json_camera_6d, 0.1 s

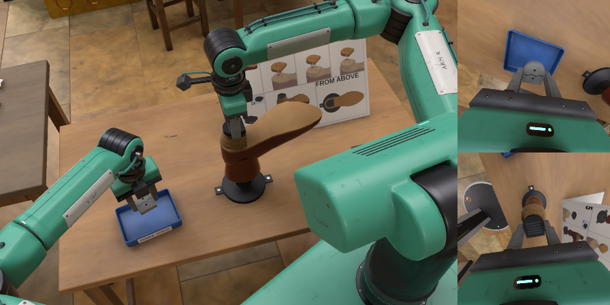R 10 -63 976, 8 60 79, -22 -76 61, 43. L -207 118 1051, 7 61 79, 85 -45 27, 45. Camera 989, -7 -61 -79
{"right": {"position": [0.010, -0.063, 0.976], "rotation": [-0.971, 0.226, -0.074, -0.224, -0.764, 0.605], "gripper": 0.043}, "left": {"position": [-0.207, 0.118, 1.051], "rotation": [-0.524, -0.651, 0.549, 0.849, -0.454, 0.271], "gripper": 0.045}}

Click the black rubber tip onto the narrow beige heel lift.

{"right": {"position": [0.011, -0.059, 0.981], "rotation": [-0.971, 0.225, -0.075, -0.224, -0.764, 0.605], "gripper": 0.033}, "left": {"position": [-0.207, 0.117, 1.051], "rotation": [-0.524, -0.651, 0.549, 0.849, -0.454, 0.271], "gripper": 0.035}}
